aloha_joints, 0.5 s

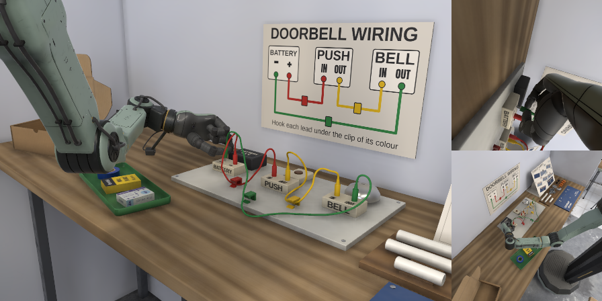R joints -38 28 68 -74 -88 9, 660 148 63, 4 -92 -38, 100 3 4, 0, tips 22 42 128, 25 66 131, 8 55 75, -14 52 67. Torso joints 641. Camera -110 -547 377, 71 65 -29, 67 -74 0
[-0.662, 0.490, 1.184, -1.286, -1.544, 0.162, 0.00, 0.022, 0.042, 0.128, 0.025, 0.066, 0.131, 0.008, 0.055, 0.075, -0.014, 0.052, 0.067, 0.641]

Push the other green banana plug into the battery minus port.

[-0.668, 0.505, 1.131, -1.286, -1.540, 0.196, 0.00, 0.024, 0.056, 0.121, 0.028, 0.051, 0.122, 0.008, 0.054, 0.076, -0.014, 0.051, 0.068, 0.641]
